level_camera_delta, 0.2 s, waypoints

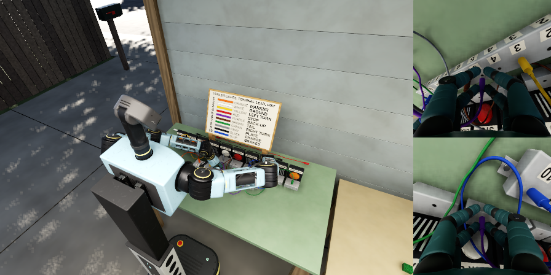R 260 1104 869, 3 94 33, -100 0 9, 4, tips 19 -10 131, 19 10 131, -19 11 131, -19 -11 131. L -19 1089 927, 30 95 11, -46 4 89, 3, tips 19 10 131, 19 -10 131, -19 -11 131, -19 11 131. Base. Camera 1154, -6 66 75, 100 9 0

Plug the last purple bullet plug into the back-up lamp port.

R499505499499500500499t500500499i500499500m500465478r500534478 L500507500500500500499t500500500i500500500m500533480r500468480 B500500500
